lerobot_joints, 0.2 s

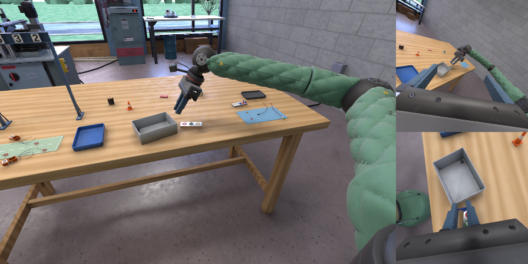R joints 88 61 -81 107 -73 72 -37, 768 -268 93, 11 49 -87, 99 -16 3, 19. L joints 40 42 -3 134 -84 63 17, 594 181 328, 37 -92 -11, -86 -38 34, 110. Torso joints 471. Camera 139 -40 448, 73 -37 -57, -45 -89 0
{"right_j1.pos": 88.0, "right_j2.pos": 61.0, "right_j3.pos": -81.0, "right_j4.pos": 106.7, "right_j5.pos": -73.0, "right_j6.pos": 71.6, "right_j7.pos": -37.2, "right_grip.pos": 17, "left_j1.pos": 40.0, "left_j2.pos": 42.3, "left_j3.pos": -3.2, "left_j4.pos": 134.0, "left_j5.pos": -83.7, "left_j6.pos": 62.6, "left_j7.pos": 17.4, "left_grip.pos": 100, "t1.pos": 471.4}

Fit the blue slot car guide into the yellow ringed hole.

{"right_j1.pos": 85.3, "right_j2.pos": 66.1, "right_j3.pos": -79.7, "right_j4.pos": 110.9, "right_j5.pos": -74.9, "right_j6.pos": 61.2, "right_j7.pos": -27.0, "right_grip.pos": 13, "left_j1.pos": 40.0, "left_j2.pos": 42.3, "left_j3.pos": -3.3, "left_j4.pos": 133.9, "left_j5.pos": -83.7, "left_j6.pos": 62.6, "left_j7.pos": 17.4, "left_grip.pos": 100, "t1.pos": 471.5}
